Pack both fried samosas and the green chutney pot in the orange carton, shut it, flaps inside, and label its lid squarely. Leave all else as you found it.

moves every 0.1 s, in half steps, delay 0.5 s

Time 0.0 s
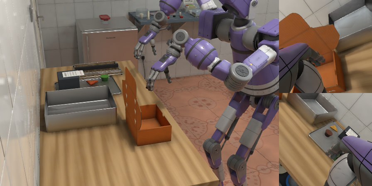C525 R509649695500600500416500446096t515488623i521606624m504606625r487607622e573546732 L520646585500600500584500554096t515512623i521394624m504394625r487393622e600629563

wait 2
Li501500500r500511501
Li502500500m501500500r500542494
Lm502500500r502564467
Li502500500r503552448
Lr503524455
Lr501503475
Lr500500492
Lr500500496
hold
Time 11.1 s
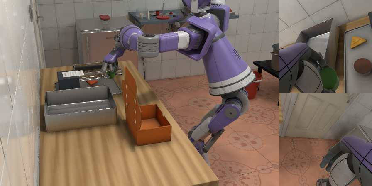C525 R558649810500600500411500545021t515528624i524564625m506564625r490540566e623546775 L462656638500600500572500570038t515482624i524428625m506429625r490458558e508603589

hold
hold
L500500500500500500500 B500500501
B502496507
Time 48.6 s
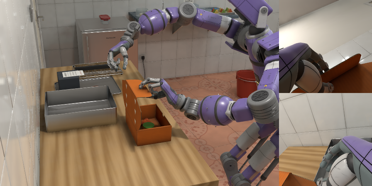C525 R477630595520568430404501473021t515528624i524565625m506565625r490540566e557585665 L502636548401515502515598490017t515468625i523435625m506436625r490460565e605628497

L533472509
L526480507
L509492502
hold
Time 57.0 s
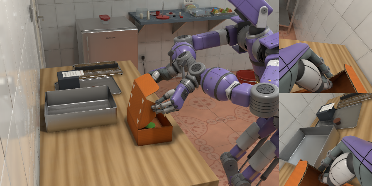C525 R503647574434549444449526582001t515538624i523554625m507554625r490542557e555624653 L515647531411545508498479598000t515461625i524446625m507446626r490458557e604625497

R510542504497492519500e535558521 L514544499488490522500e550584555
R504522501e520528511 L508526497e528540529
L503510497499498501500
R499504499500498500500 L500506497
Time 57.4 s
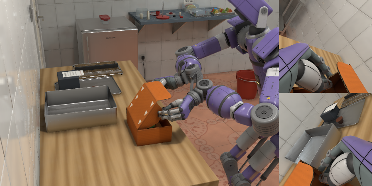C525 R509655577430535438441520578001t515538624i524553625m507554625r490542557e560641659 L520655532403525498495490599000t515461624i524446625m507447626r490458557e611647503

hold
Rt503508498i499499500m499494497
hold
hold
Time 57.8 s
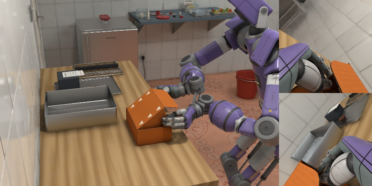C525 R511662578429524434435513575001t514538624i524554625m507555626r490542557e567653663 L523662533401509490490497599000t515460624i524446625m507447626r490458557e620663512

hold
hold
Rt501504499m500497499 Lt502494498
Rt500499500i500499500m500499500 Lr500500501
Ri500501500m500501500 Lm499505498
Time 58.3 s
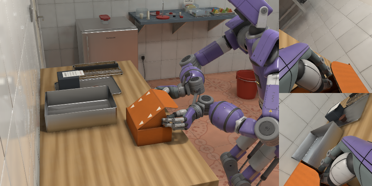C525 R511662578429524434435513575001t514538624i523554625m506555626r490542557e567653663 L523663532401508490490497599000t515460624i524446625m507447626r490458557e620663512

Rt500498500i500502500m500502500
Rt500498500i500503500m500503500 Lt501495499i500501500m499504498r500500501
Rt500497500i500504500m500503500
Rt501492500i500509500m500509500r500499503
Ri500509500r500499505 L500500500
Rr500498506
Rr500499505
Rm500501499r500499504
Rr500500503
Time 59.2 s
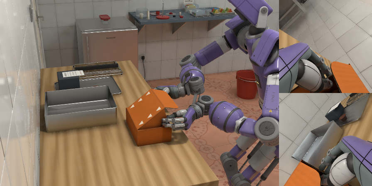C525 R511662577429524433434513574009t514534625i523558625m506559626r490542557e567653663 L523663532401509490490497599000t516461625i524446625m506447626r490458559e620663512

R508500500
R526500502501498499500e516522504 Lr500500501
R540498507503496494500e527536509
R552496515505494491500e533542517
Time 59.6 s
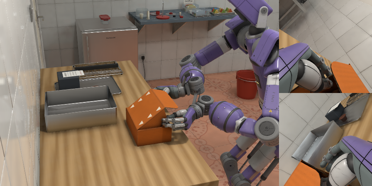C525 R511662577429524433435513574023t515528625i523566626m506566626r490540564e567653663 L523663532401509490490497599000t516461625i524446625m506447626r490458559e620663512

R537490531511488488500e533536535
R501480558515482481500e524516560
R467474562518478478500t500502500i500499500e500484565
R442474533518478478500t501506499i500497500m500498500r500500499e470454538
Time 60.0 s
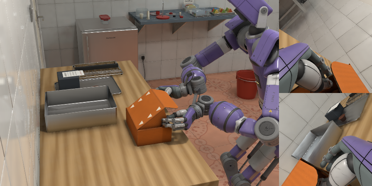C525 R515663578430525433434514574024t515528625i523566626m506566625r490540566e568655663 L523663532401509490490497599000t516461625i524446625m506447626r490458559e620663512

R422472505519478477500t500502500r500500501e454438506
R414474481520478475500t500502500m500499500r500500501e448434479
R415478468519478474500t500504499i500498499m500498499r500500498e450432460
R418478459517478475500t500499500i501500500m500499500r500500499e452430442
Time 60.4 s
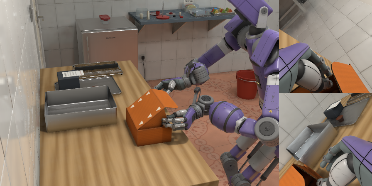C525 R519660587442539429428516568024t515528625i523566626m506567625r490540566e575661672 L523663532401509490490497599000t516461625i524446625m506447626r490458560e620663512

R430482449519478477500r500500501e460430428
R441488437519478477500r500500501e469428409
R460494422518480478500e480430395 Lt500495498
R492506408516482480500i499500500e493432390
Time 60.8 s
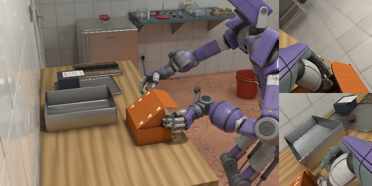C525 R503655587463559428421520558018t515531624i523563625m506565625r490540566e566650674 L524663532401509490490497599000t516460625i524446625m506447626r490458560e620664512

R516512397516484482500e503426388
R527514394515486484500e519426382
R522512420511490488500e527444400
R510504466e515474454
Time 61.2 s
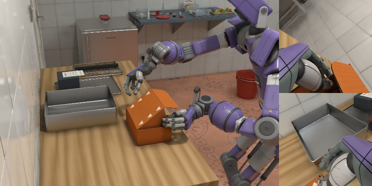C525 R489652575487573433416529547018t515530624i524563625m506564625r490540566e557634659 L523663532401509490490497599000t516460625i524446625m506447626r490458560e620663512

hold
R500502503500500500500
hold
hold
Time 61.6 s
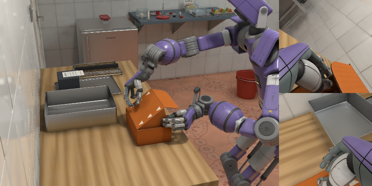C525 R494655553506580441416536540018t515530624i523563625m506564625r490540566e558618634 L523663532401509490490497599000t516461624i524446625m506447626r490458560e620664512

hold
hold
R500498503
hold
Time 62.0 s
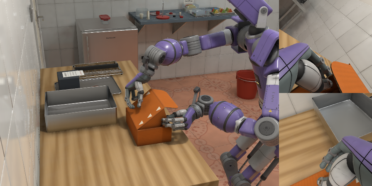C525 R494655552507581441416536540018t515530624i523563625m506564625r490540566e560615628 L523663533401509490490497599000t516461624i524446625m506447626r490458560e620664512

hold
hold
R506512503
R512520505e492508523 Lt500496499m500503498
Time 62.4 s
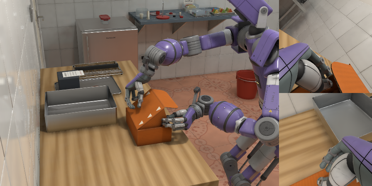C525 R494655551507581441416536540018t515530624i523563625m506564625r490540566e560615628 L523663532401509490490497599000t516461624i524446625m506447626r490458560e620663512

R510516504e494500521 Lt500499500i500501500m500501500
Re497500506 Lt500501500i500499500m500499500
Lt500501500i500498500m500499500
Lt500502500i500497500m500498500
Lt500503500i500497500m500498500
